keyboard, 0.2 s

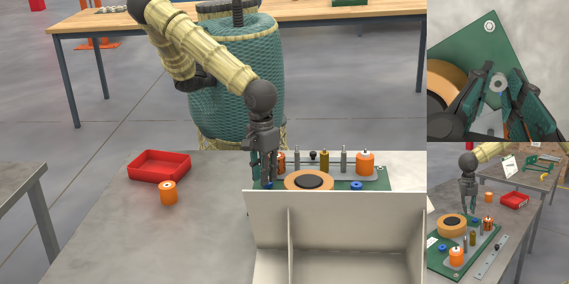R 73 688 1162, -1 100 1, -56 -1 83, 22. Camera 754, -4 44 90, 100 10 0

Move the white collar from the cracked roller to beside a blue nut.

> a7 f25 s16 x8
